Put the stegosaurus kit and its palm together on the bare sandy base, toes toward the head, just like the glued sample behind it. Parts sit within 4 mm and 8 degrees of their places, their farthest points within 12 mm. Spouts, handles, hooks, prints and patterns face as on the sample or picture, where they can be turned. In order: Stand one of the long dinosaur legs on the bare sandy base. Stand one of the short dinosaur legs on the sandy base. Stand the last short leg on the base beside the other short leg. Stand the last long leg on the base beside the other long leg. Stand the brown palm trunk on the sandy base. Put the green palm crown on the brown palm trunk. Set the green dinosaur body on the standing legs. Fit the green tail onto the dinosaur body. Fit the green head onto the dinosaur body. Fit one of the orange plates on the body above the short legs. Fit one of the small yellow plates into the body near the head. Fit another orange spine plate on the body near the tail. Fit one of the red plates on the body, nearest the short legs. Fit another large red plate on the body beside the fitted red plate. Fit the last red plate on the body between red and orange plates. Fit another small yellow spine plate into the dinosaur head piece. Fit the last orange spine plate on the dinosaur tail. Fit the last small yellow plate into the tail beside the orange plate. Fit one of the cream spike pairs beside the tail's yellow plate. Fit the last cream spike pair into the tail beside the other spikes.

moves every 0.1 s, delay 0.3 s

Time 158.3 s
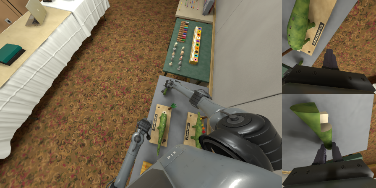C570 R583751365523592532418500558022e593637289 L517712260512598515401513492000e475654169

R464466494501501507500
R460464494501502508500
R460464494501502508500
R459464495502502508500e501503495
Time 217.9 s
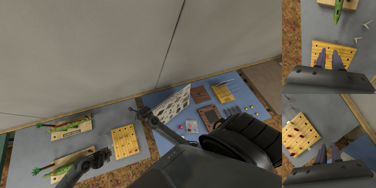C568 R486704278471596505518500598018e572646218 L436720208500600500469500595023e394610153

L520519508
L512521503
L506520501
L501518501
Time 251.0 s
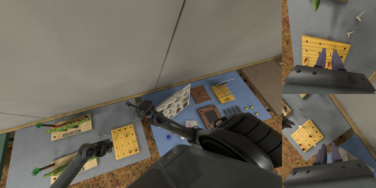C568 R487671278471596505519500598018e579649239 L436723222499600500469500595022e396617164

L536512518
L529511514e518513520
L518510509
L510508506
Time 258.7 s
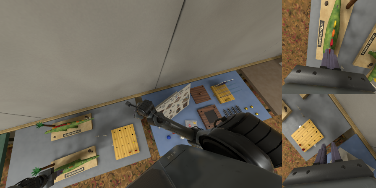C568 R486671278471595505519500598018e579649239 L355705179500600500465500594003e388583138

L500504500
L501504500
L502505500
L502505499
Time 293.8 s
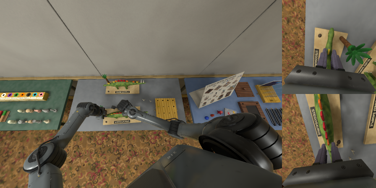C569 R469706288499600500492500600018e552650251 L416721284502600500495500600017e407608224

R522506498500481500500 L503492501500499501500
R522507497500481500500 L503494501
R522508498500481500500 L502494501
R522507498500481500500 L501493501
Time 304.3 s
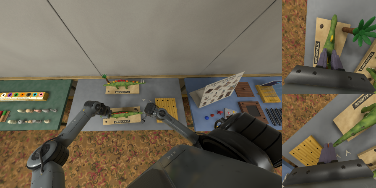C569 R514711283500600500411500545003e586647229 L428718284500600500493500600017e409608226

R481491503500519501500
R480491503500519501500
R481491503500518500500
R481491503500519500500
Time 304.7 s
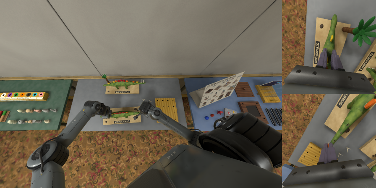C569 R505707285500600500428500569003e581648234 L428718284500600500493500600017e409608226

R481491502500519500500
R481490502500518500500
R481491503500518500500
R481492503500518500500
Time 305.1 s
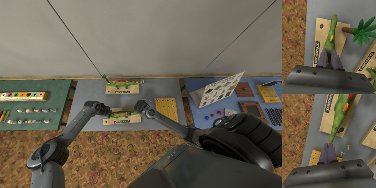C569 R497703286500600500451500587003e576650239 L428718284500600500493500600017e409608226

R482494502500517500500
R485500502500515500500
R488506502500512500500
R492514501500507500500
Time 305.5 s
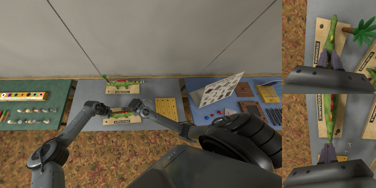C569 R488699287500600500477500597003e570650246 L428718284500600500493500600017e409608226

R496520500500504501500
R498523500
R500522500500501500500
R500515500
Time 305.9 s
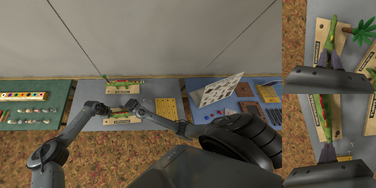C569 R484703288500600500492500600003e565650248 L428718284500600500493500600017e409608226

R500509500
hold
R500501500
hold
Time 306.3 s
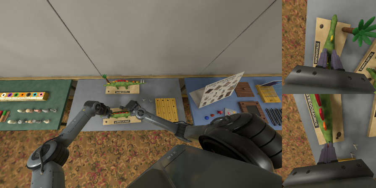C569 R484711288500600500494500600003e563650246 L428718284500600500493500600017e409608226

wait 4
R500501501501500501500 L500503499
R500502501501500502500 L500505499
L500505498
L500504499
L500505498500500501500
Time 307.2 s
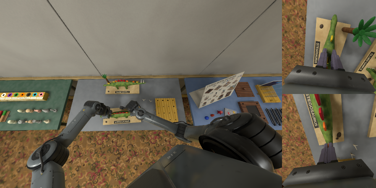C569 R484712288499600500494500600003e563650246 L428719284500600500493500600017e409608226

R501500500
L500506498
hold
hold
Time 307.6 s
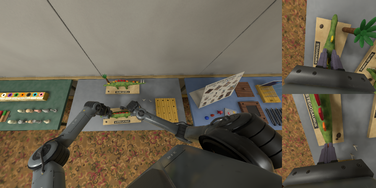C569 R483714289498600501494499600003e563652246 L428721284500600500493500600017e409610226

hold
hold
hold
R501500499
hold
hold
R501500500
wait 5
R501501500
R501503500
R501504500
R501504499
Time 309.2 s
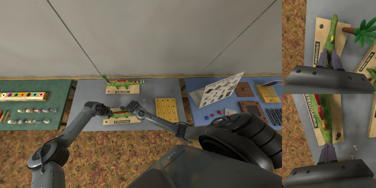C569 R484713288498600501494499600003e564650245 L428719284500600500494500600017e409609225

R501504499
R501504499
R501504499
hold
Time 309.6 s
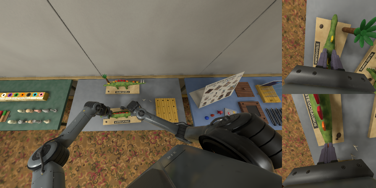C569 R484714288498600501494499600003e564650244 L428719284500600500494500600017e409609225

hold
hold
R501503500
R501505500
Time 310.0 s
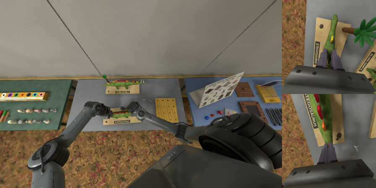C569 R484715288498600501494499600003e564650244 L428719284500600500494500600017e409609225

R501504499
R501504499
R501504499499500499500
hold
R501504499500500500500
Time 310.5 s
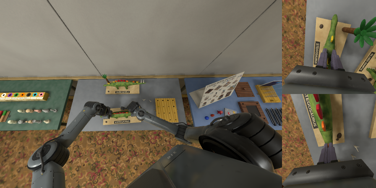C569 R484717289498600501494499600003e563652245 L428721285500600500493500600017e409610226

hold
hold
R501503499
R501502498
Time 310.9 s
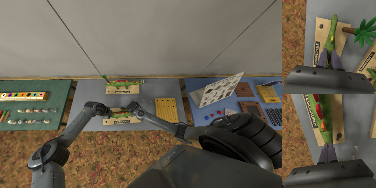C569 R484717289498600500494500600003e563652245 L428721285500600500493500600017e409610226

R501501498
R500501498500500500514
hold
R500500499
hold
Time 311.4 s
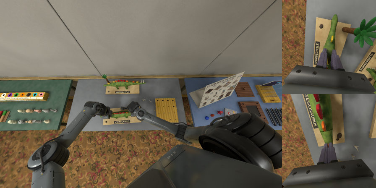C569 R484716288498600500494500600003e563650244 L428719284500600500494500600017e409609225

hold
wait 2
R501497499
R501492499
R502486500
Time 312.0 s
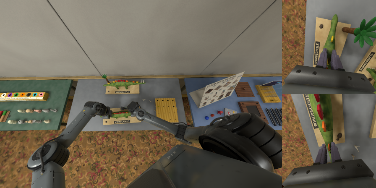C569 R484716288498600500494500600017e563650244 L428719284500600500494500600017e409609225

R503482501500500500506
R510484503
R519490506
R531498511500501499500
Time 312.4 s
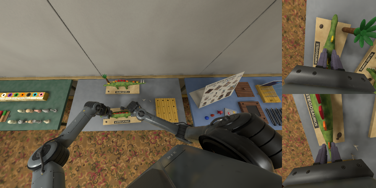C569 R484713287498600500494500600017e564650245 L428719284500600500494500600017e409609225

R539505514500502499500
R545511515
R547514516500502500500
R548516516
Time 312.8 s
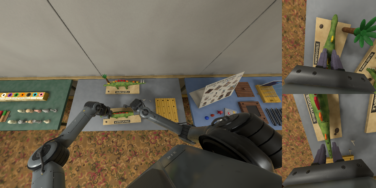C569 R492708290498600500495499600023e570650243 L428719284500600500494500600017e409609225

R547517516500502499500
R546518516
R546518516500501499500
R545518515500502499500e497498488
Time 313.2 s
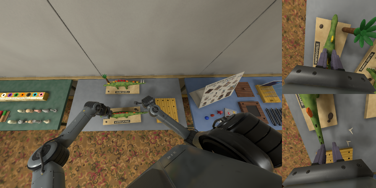C569 R513714297498600500497500600023e576649233 L428719284500600500494500600017e409609225

R542519514e497499493
R534520512
R525520509500501500500
R517521506
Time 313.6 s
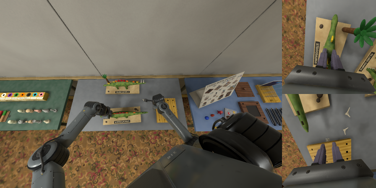C569 R533721304499600500500500600023e575648226 L428719284500600501494499600017e409609225

R510522503
R504520501
R502516500
R501511499
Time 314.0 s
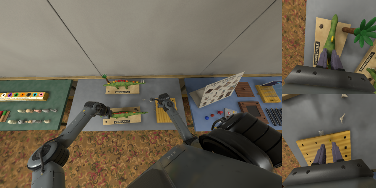C569 R545731308499600500501500600023e572648226 L428719284500600500493500600017e409609225

R501507499
R500504500
hold
hold
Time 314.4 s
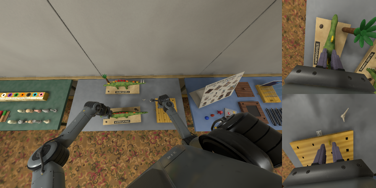C569 R546738309499600500501500600023e571649229 L428719284500600500494500600017e409609225

hold
R501502500
R501505500
R501508500
R501511500500499499500
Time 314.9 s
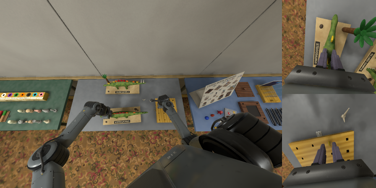C569 R546739309499600500501500600023e571649229 L428719284500600500494500600017e409609225

R501511501
R501510500
R501507499
R501504500
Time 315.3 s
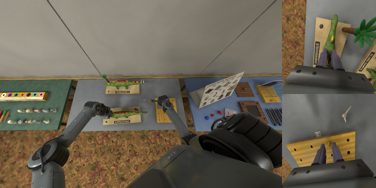C569 R546742309500600500501500600023e571649231 L428719284500600500494500600017e409609225

hold
hold
R500500500500499500477
hold
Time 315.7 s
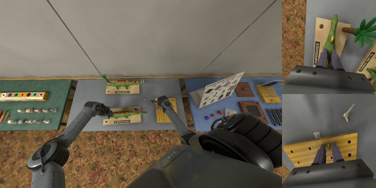C569 R546746309500600500500500600023e571650232 L428719284500600500494500600017e409609225

hold
hold
hold
hold
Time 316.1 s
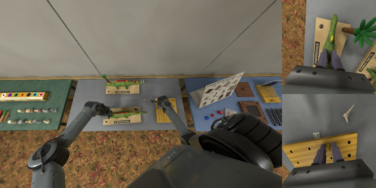C569 R546746309500600500499500600023e571650232 L428719284500600500493500600017e409609225

hold
hold
R501497500
R501493500
R500488499
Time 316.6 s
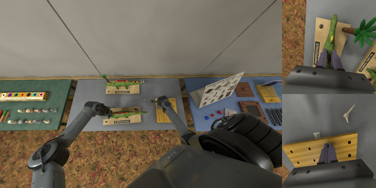C569 R546746309500600500499500600003e571650232 L428719284500600500493500600017e409609225

R498483498
R492479495
R485476492
R475473489500499500500
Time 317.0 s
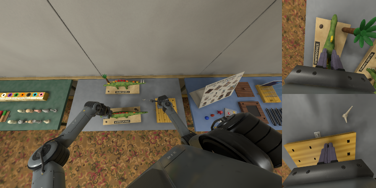C569 R546742309500600500499500600003e571649231 L428719284500600500493500600017e409609225

R468471486
R464469484500499500500
R463469483499498500500
R461469483
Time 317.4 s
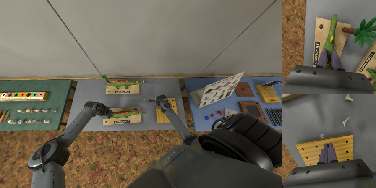C569 R539732306500600500499500600003e573648227 L428720284500600500493500600017e409609226

R460469484500499500500
R461469483500499500500
R462469483499498500500e497502520
R463471483
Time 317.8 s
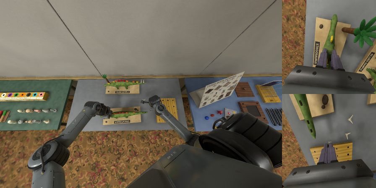C569 R522718299500600500497500600003e578649230 L428719284500600500493500600017e409609226

R465475485500499500500
R471485488500499500500
R477497490
R485511492
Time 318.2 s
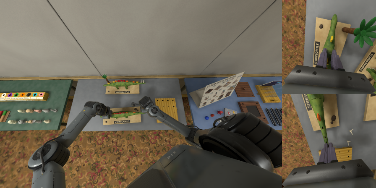C569 R504705293501600500495500600003e578651241 L427721285500600500493500600017e409610226

R492521495
R497526498
R500526500
R501519500
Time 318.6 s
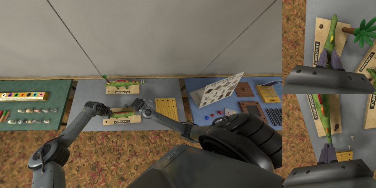C569 R493704289501600500494500600003e572651246 L428721285500600500493500600017e409610226

R501511499
R501505499
R501502500
hold
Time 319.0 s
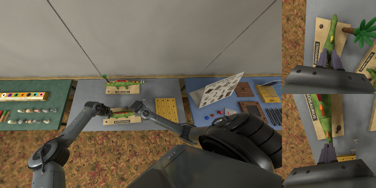C569 R492714288501600500494500600003e570652244 L428721285500600500493500600017e409610226

hold
hold
hold
hold
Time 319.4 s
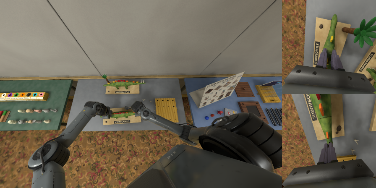C569 R492715288501600500494500600003e570652243 L428721285500600500493500600017e409610226

hold
R501503501500499501500
R501505502500500502500
R501505501
R501503500500500501500
R501502500
R500502499
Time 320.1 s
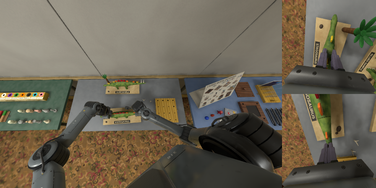C569 R493716289499600500494500600003e570652242 L428721285500600500493500600017e409610226

R501503499
R501504499
R502505499
R502504499499500499500
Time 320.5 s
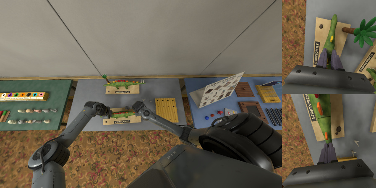C569 R492717289498600500493500600003e569652241 L428721285500600500493500600017e409610226

R502503499
hold
hold
hold
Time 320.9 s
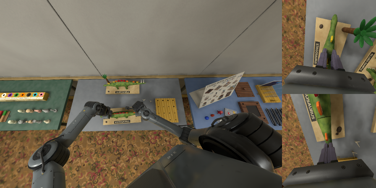C569 R492719289498600499493500600003e569652241 L428721285500600500493500600017e409610226

R502502499
R502503499
R502504499
R502504499
R502504499
R503505499
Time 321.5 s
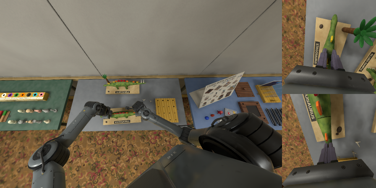C569 R492719289498600499493500600003e569652241 L428721285500600500493500600017e409610226

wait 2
R502503498
R502502498
R502501498
R502501498500500500514
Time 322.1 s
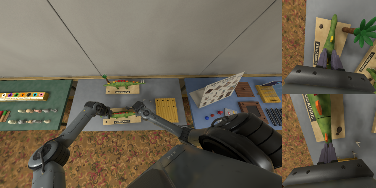C569 R492720289498600499493501600003e568652240 L428721285500600500493500600017e409610226

R501500498
hold
hold
hold
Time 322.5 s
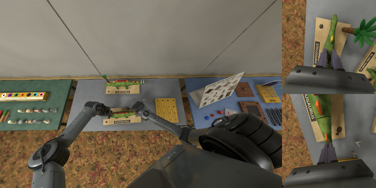C569 R492720289498600500493500600003e569652240 L428721285500600500493500600017e409610226

hold
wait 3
R501498500
R501494499
R501488499
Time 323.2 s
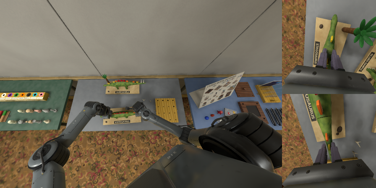C569 R493720289498600500493500600017e569652241 L428721285500600500493500600017e409610226

R500484500500500500535
R501482500
R501481500500499500500
R503484502500498500500
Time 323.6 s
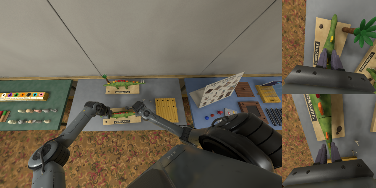C569 R493716288498600500493500600017e570652241 L428721285500600500493500600017e409610226

R505489505500496499500
R509496509500492499500
R512502513500488500500
R516510516500485500500
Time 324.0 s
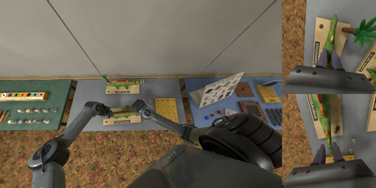C569 R493708289498600500491500600033e571652243 L428721285500600500493500600017e409610226

R518515519500483500500
R519517520500482500500
R519517521501482500500
R520517522501481499500
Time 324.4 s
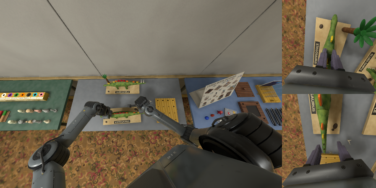C569 R499710296499600500472500596052e572651241 L428721285500600500493500600017e409610226

R520517521500481499500
R519517521500482500500
R519518521500482500500
R520518521501481500500
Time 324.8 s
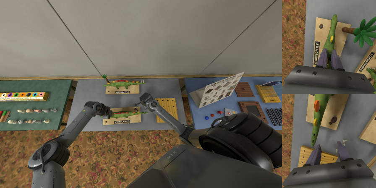C569 R508718305499600500445500584052e570651240 L428721285500600500493500600017e409610226

R520517522501481500500e503500516
R520517521500482499500
R518516520500484499500
R515515516500486500500
